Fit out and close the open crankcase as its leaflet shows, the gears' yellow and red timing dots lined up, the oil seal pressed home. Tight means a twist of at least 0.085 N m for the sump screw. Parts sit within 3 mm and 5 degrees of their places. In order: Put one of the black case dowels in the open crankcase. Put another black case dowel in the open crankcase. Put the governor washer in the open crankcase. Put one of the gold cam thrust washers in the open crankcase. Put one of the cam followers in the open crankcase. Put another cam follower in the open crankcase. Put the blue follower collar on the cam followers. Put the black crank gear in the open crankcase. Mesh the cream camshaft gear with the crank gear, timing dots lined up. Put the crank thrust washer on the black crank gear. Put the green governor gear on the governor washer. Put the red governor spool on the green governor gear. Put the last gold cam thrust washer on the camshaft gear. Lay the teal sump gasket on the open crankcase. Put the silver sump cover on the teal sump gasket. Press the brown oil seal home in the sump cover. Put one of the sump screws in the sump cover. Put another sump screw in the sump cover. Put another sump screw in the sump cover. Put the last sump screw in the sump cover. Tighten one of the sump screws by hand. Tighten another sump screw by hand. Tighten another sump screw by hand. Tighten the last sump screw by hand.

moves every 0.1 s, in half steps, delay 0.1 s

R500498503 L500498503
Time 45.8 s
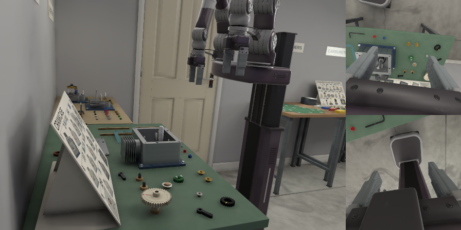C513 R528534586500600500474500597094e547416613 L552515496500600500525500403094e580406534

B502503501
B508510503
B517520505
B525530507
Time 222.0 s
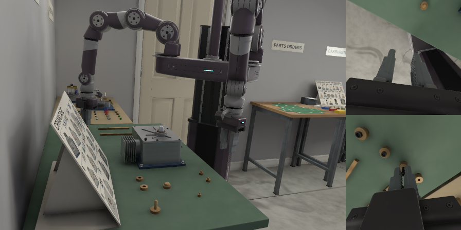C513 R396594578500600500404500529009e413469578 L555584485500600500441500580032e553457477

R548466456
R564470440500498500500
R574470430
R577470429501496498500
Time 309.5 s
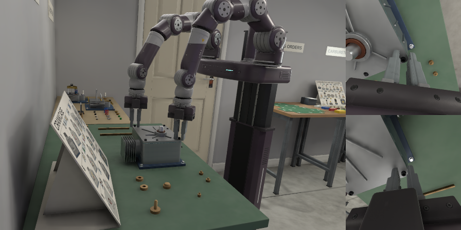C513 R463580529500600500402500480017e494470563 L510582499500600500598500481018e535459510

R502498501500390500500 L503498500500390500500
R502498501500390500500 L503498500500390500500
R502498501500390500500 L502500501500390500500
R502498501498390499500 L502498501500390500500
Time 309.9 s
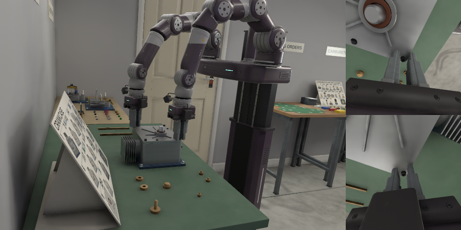C513 R463580529500600500448500414017e494470563 L510582499500600501580500559017e535459510

R502498501498392499500 L502498501498392499500
R502498501500392500500 L502498501498392499500
R502498501500398500500 L502498501500398500500
R502498501500436500500 L502498501499436502500
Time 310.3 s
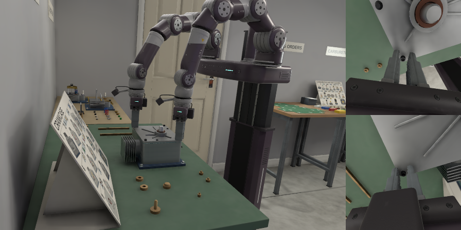C513 R463580529500600500528500404017e494470563 L510582499500600500511500599017e535459510

R502498501499478502500 L502498501499476502500
L500498503500496500500
R503498502500500500483 L499498502500502500483
hold
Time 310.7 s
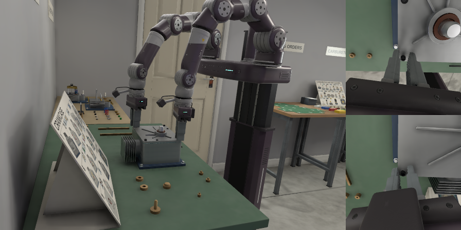C513 R463580528499600500554500416017e494470563 L511582499500600500482500598017e535459510

R502498501 L500498503500500500500
hold
hold
hold
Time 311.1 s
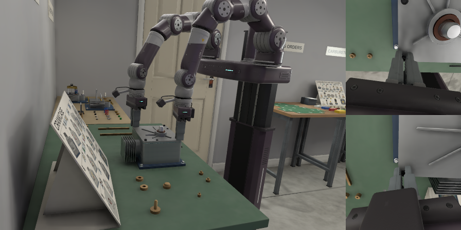C513 R463580529500600500554500416009e494470563 L510582498500600500482500598009e535459510

R502498501498546499500 L500500503500546500500
R502498501500592500500 L500500503500592500500
R502498501500608500500 L500500503500610500500
R502498501500610500500 L500500503500612500500
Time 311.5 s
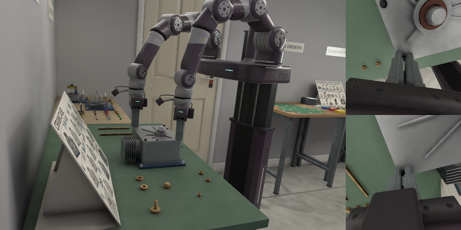C513 R463580529500600500513500401009e493470563 L510582498500600500525500597009e535459510

R502498501500610500500 L502500504500612500500
R502498501500610500500 L502500504500612500500
R502498501500610500500 L502500504500610500500
R502498501502610501500 L502500504500610500500
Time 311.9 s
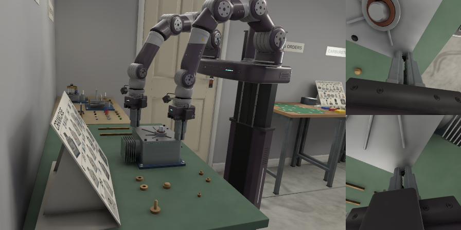C513 R463580529500600500428500430009e493470563 L510582498500600500592500538009e535459510

R502498501502610501500 L502500504500612500500
R502498501500608500500 L502500504500612500500
R502498501500608500500 L502500504500612500500
R502498501500610500500 L502500504500612500500
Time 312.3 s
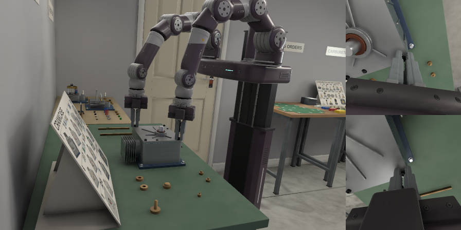C513 R463580529500600500400500495009e494470563 L510582498500600500594500467009e535459510

R503498502500610500500 L502500504500612500500
R503498502499610502500 L502500504500612500500
R503498502500610500500 L502500504498610499500
R503500502500610500500 L502500504498612499500
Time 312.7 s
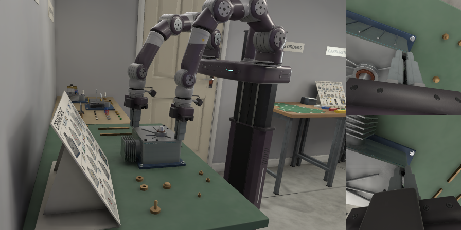C513 R462580529500600500436500577009e494470563 L510582498500600500530500405009e535459510

R503500502500610500500 L502500504500612500500
R503500502500610500500 L502500504500610500500
R503500502500610500500 L502500504500612500500
R503500502500610500500 L502500504500612500500
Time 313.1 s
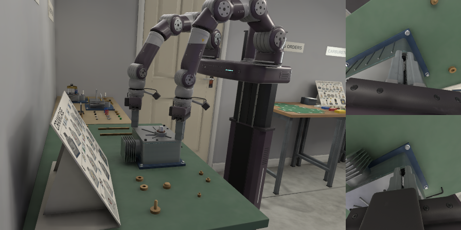C513 R462580529500600500503500600009e494470563 L510582498500600500460500408009e535459510

R503500502500610500500 L502500504500612500500
R503500502500608500500 L502500504500610500500
R502500501500610500500 L502500504500610500500
R503500500500610500500 L503500502500610500500
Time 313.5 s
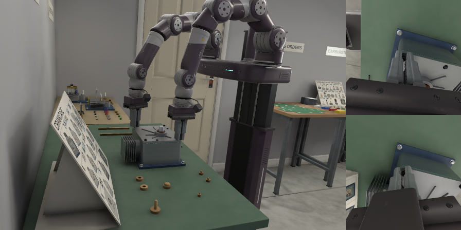C513 R462580529500600500582500557009e493470563 L510582498500600500403500478009e535459510

R503500500500610500500 L503500502500612500500
R502500501500610500500 L500502503500612500500
R502500501500610500500 L500502503500612500500
R502500501502602501500 L500502503500604500500
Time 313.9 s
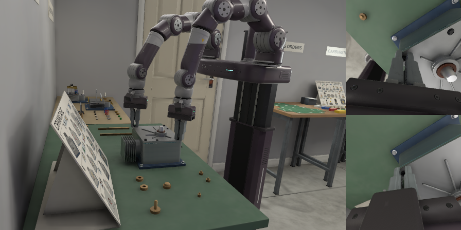C513 R463580529500600500599500488009e493470563 L510582498500600500412500548009e535459510

R502500501502564501500 L500502503500564500500
L500502503500524500500
hold
hold
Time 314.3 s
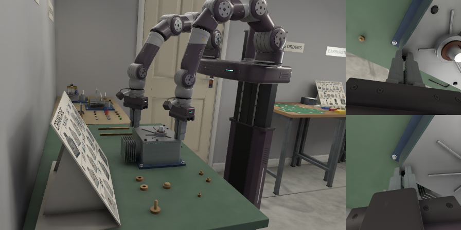C513 R463580529500600500587500451009e494471563 L510582498500600500438500578009e535459510

R502500501500500500510 L500502503500500500510
R502500501500500500508 L500502503500500500508
hold
hold
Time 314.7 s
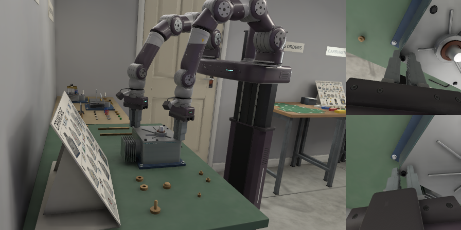C513 R463580529500600500587500451017e494471563 L510582499500600500438500578016e535459510

R502500501500492500500 L503502502500492500500
R502498501498454499500 L503502502500454500500
R502498501498414499500 L503502502500412500500
R502498501499394502500 L502500501500392500500
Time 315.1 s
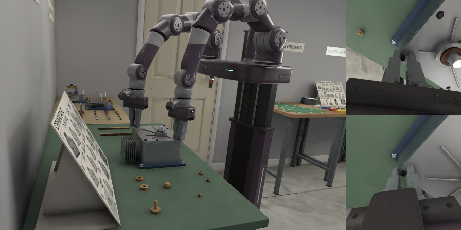C513 R463580529500600500596500473017e493470563 L510582499500600500422500562017e535459510

R502498501499390502500 L502500501500388500500
R502498501500390500500 L500500500500390500500
R502498501501390498500 L502500501500390500500
R502498501500390500500 L503500502500390500500
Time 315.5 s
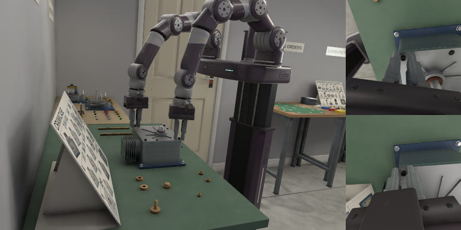C513 R463580529500600500585500552017e494470563 L510582499500600500401500484017e535459510

R502498501498390499500 L503500502500390500500
R502498501498390499500 L502500501500390500500
R500498503500390500500 L500500503500390500500
R500498503500390500500 L500500503500390500500
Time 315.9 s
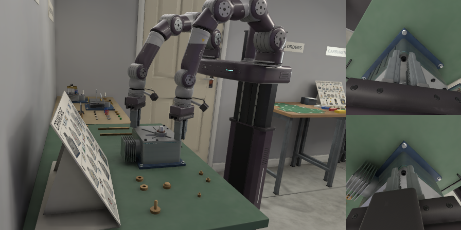C513 R463580528500600500519500598017e494470563 L511582499500600500445500416017e535459510

R502498501500392500500 L499500502500392500500
R502498501500392500500 L500500500500392500500
R502498501500390500500 L502500501500390500500
R502498501500390500500 L502500501500390500500
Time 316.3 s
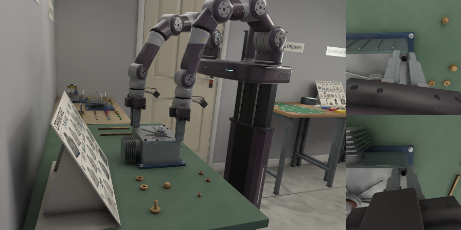C513 R463580529500600500441500580017e494470563 L510582499500600500524500403017e535459510

R502498501500390500500 L502500501500390500500
R502498501500390500500 L504500501500390500500
R502498501500392500500 L503500500500390500500
R502498501500390500500 L500500500500390500500
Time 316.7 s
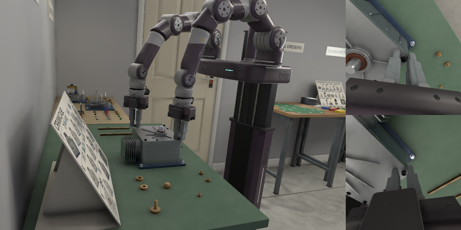C513 R463580529500600500401500511017e494470563 L511582499500600500588500452017e535459510

R502498501500390500500 L500500500500390500500
R500498500500390500500 L501500498500390500500
R500498500500390500500 L503500500500390500500
R502498501500390500500 L502500501500390500500
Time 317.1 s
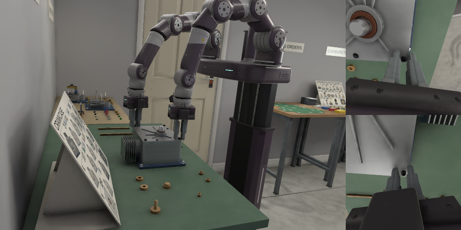C513 R462580529500600500425500434017e494470563 L510582499500600500595500532017e535459510

R503498502500390500500 L502498501500390500500
R502498501498392499500 L504498501500392500500
R503498500498390499500 L503498500500390500500
R502498501500390500500 L502498501500390500500
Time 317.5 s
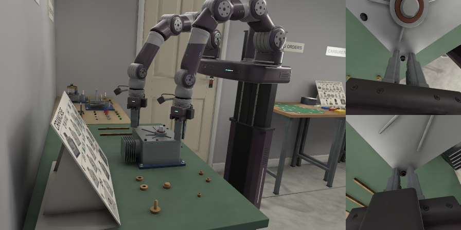C513 R463580528500600500497500400017e494470563 L510582499500600501541500591017e535459510

R500498503500398500500 L502498501498398499500
R502498501500436500500 L502498501498436499500
R502498501499478502500 L500498503500478500500
hold
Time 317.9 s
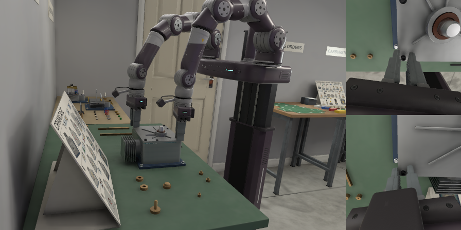C513 R463580528500600500554500416017e494470563 L510582499500600500483500598017e535459510

R502498501500500500483 L502498501499500502484
hold
hold
hold
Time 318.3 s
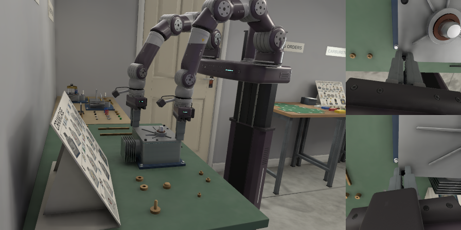C513 R462580529500600500554501416009e494470563 L510582498500600500482500598009e535459510

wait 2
R502498501498546499500 L500500503500546500500
R502498501500592500500 L500500503500592500500
R502498501500610500500 L500500503500610500500
R502498501500610500500 L500500503500612500500
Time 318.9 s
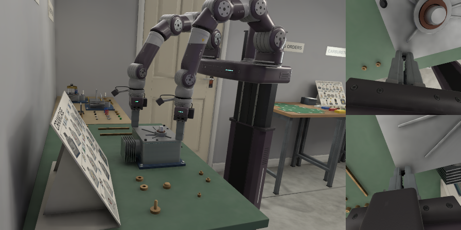C513 R463580529500600500514500401009e494470563 L510582498500600500525500597009e535459510

R502498501500612500500 L500500503500612500500
R502498501500610500500 L502500504500610500500
R502498501502610501500 L502500504500610500500
R502498501502610501500 L502500504500610500500
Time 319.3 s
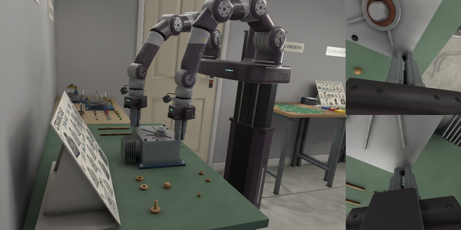C513 R463580529500600500429500430008e494470563 L510582498500600500592500538009e535459510

R502498501500610500500 L502500504500612500500
R502498501500608500500 L502500504500612500500
R502498501500610500500 L502500504500612500500
R502498501500610500500 L502500504500610500500
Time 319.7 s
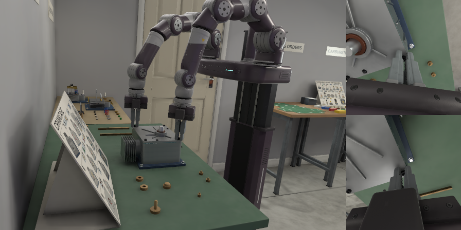C513 R463580529500600500400500495008e494470563 L510582498500600500594500467009e535459510

R502498501500610500500 L502500504498612499500
R502498501500608500500 L502500504498612499500
R502498501500610500500 L502500504500610500500
R502500501502610501500 L502500504500610500500
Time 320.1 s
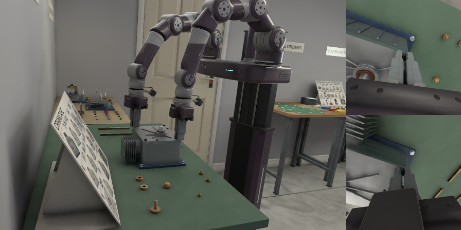C513 R462580529500600500429500570008e493470563 L510582498500600500540500408009e535459510

R502500501502608501500 L502500504500612500500
R502500501499610502500 L502500504500612500500
R502500501499610502500 L502500504500612500500
R502500501500610500500 L502500504500612500500
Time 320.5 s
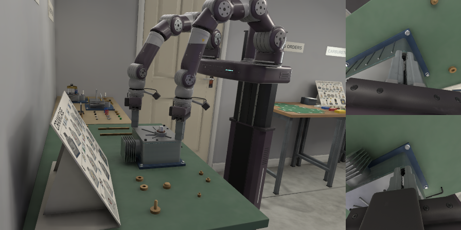C513 R462580529500600500504500600008e494470563 L510582498500600500459500409009e535459510

R502500501500610500500 L502500504500610500500
R502500501500610500500 L502500504500612500500
R502500501500610500500 L502500504500612500500
R502500501500610500500 L502502504500610500500
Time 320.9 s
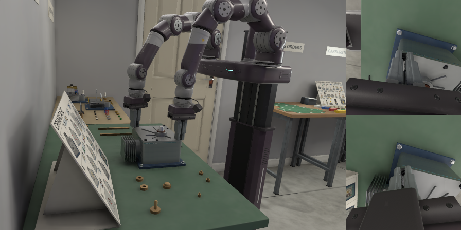C513 R462580529500600500576500565008e494471563 L510582498500600500405500468008e535459510

R502500501500610500500 L502502504500610500500
R502500501502608501500 L502502504500610500500
R502500501502610501500 L500502503500612500500
R502500501499602502500 L500502503500604500500
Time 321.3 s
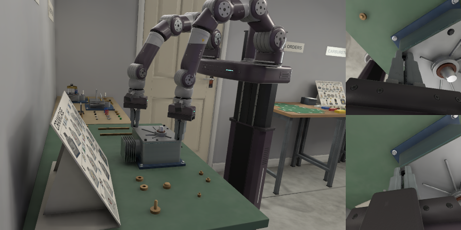C513 R463580529500600500598500478008e494471563 L510582498500600500418500557008e535459510

R502500501499564502500 L500502503500566500500
R502500501500522500500
L500502503500506500500
hold
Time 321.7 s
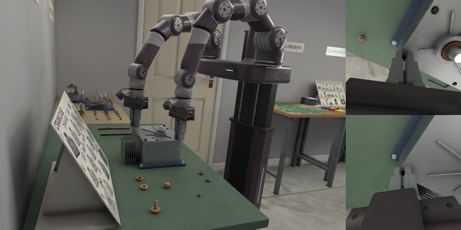C513 R463580529500600500587500451008e494471563 L510582498500600500437500578008e535459510

hold
R502500501500500500510 L500502503500500500510
R502500501500500500509 L500502503500500500509
hold
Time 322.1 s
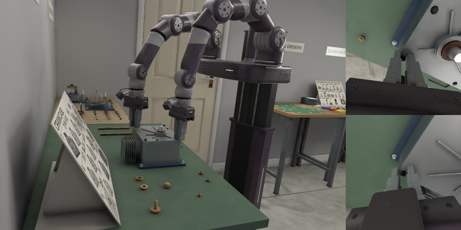C513 R463580529500600500587500451018e494471563 L510582498500600500437500578018e535459510

hold
R502500501500492500500 L503502502500494500500
R502500501500454500500 L503502502500454500500
R503498502500412500500 L503502502500412500500
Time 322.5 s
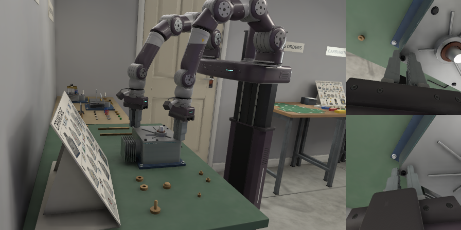C513 R462580528500600500594500465017e494471563 L510582499500600500427500568017e535459510

R503498502500394500500 L503502502500394500500
R502498501498392499500 L503502502500390500500
R502498501498390499500 L503500502500390500500
R500498503500390500500 L502500504500390500500
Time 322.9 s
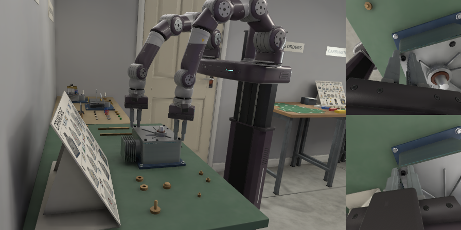C513 R463580528500600500594500534017e494470563 L510582498500600500400500504017e535459510

R500498503500390500500 L500500503500390500500
R500498500500390500500 L500500500500390500500
R500498500500390500500 L502500501500392500500
R502498501500390500500 L502500501500390500500
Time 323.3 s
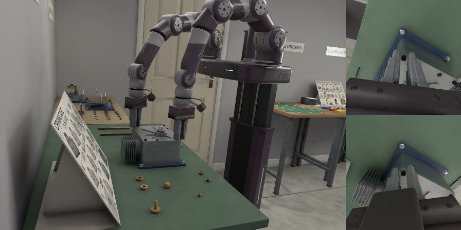C513 R463580529500600500539500592017e494470563 L510582499500600500429500429017e535459510

R502498501498392499500 L502500501500390500500
R502498501498392499500 L502500501500390500500
R502498501500390500500 L502500501500390500500
R502498501500388500500 L502500501500390500500
